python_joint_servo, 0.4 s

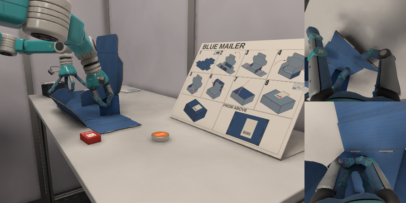R joints 74 27 -79 77 -117 72 119, 552 -88 50, 30 -1 -96, -62 76 -20, 1, tips 0 -7 121, 7 0 122, 0 7 124, -7 0 121. L joints 53 49 -54 88 -104 82 137, 500 251 54, 2 -16 -99, -7 98 -16, 40, tips 0 27 113, 94 0 110, 0 -26 111, -94 0 110. Torso joints 519. Base. Camera 247 -930 244, 50 84 -21, 85 -52 -2
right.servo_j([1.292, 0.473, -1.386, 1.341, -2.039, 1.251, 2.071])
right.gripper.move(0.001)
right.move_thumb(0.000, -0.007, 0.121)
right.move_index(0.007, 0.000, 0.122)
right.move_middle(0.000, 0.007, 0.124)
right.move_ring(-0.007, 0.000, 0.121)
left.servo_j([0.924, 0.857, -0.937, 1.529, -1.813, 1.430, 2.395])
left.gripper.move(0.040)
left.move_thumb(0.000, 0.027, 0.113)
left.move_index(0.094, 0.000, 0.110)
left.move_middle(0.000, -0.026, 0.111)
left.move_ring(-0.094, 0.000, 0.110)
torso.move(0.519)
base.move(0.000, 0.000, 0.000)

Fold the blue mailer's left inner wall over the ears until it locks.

right.servo_j([1.284, 0.455, -1.393, 1.315, -2.027, 1.244, 2.047])
right.gripper.move(0.000)
right.move_thumb(0.000, 0.018, 0.102)
right.move_index(-0.028, 0.000, 0.088)
right.move_middle(0.000, -0.030, 0.087)
right.move_ring(0.027, 0.000, 0.090)
left.servo_j([0.888, 0.956, -0.915, 1.592, -1.771, 1.430, 2.275])
left.gripper.move(0.043)
left.move_thumb(0.000, 0.029, 0.111)
left.move_index(0.097, 0.000, 0.108)
left.move_middle(0.000, -0.030, 0.111)
left.move_ring(-0.097, 0.000, 0.108)
